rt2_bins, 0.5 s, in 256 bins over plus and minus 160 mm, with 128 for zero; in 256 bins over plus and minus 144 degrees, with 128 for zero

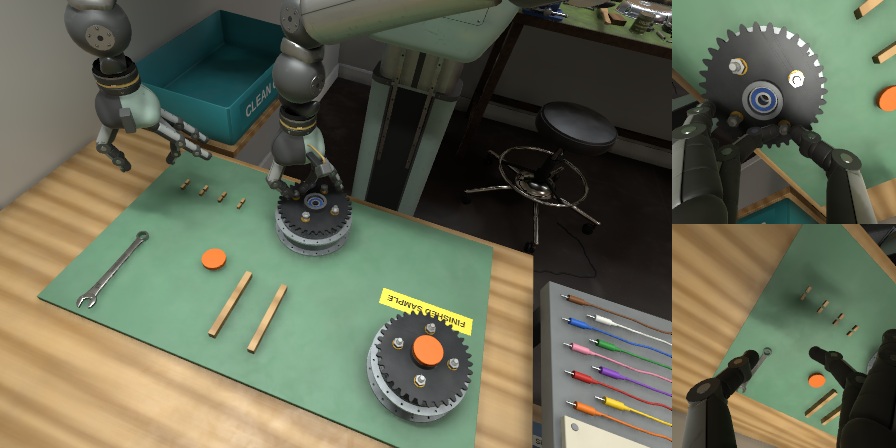R 466 -391 145, -1 0 -100, -64 77 0, 58, tips 0 -39 145, 23 103 129, 0 37 146, -23 101 131. L 383 -135 105, 0 0 -100, 75 -66 0, 11, tips 0 16 144, 23 -82 143, 0 -13 145, -23 -85 142. Base. Camera 869 65 626, -64 -15 -76, -34 94 10

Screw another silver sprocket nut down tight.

0 128 128 128 128 128 128 137 128 128 128 128 128 128 128 128 128 128 128 128 127 128 127 128 128 185 226 128 130 129 128 117 121 128 126 129 128 118 121 128 128 128
